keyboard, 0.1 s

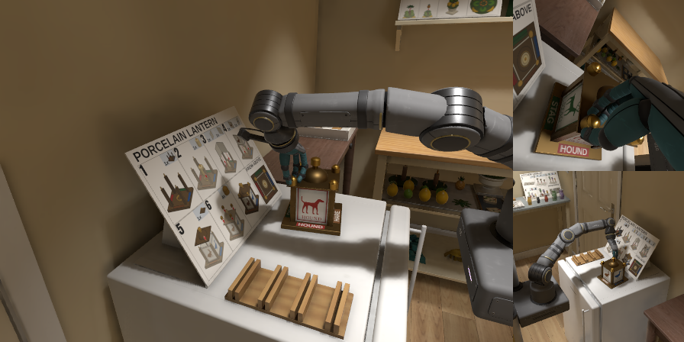R 78 327 701, 0 100 0, 66 0 75, 15, tips 13 25 104, 19 52 106, 3 51 105. Base. Camera 459, -1 40 92, 100 3 0

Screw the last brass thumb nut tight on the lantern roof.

> r1 q4 z2
